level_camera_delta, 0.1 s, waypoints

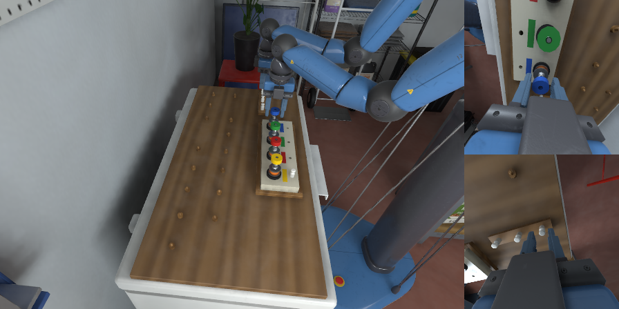R 147 574 1051, 0 100 0, 21 0 98, 27. L 160 536 785, 0 100 0, -99 0 13, 41. Base. Camera 654, 2 69 73, 100 -2 0

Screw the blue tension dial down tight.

R500499500 L501500500500500500480 B500500500
